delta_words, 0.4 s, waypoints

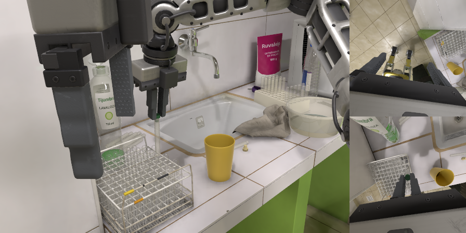R -51 251 635, -12 98 15, 80 0 60, 14. L -66 117 260, 0 100 0, 9 0 100, 110. Camera 447, -2 38 92, 100 5 0

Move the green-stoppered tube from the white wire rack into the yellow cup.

R right 31 up 50 away 15 tipaway 0 close 14
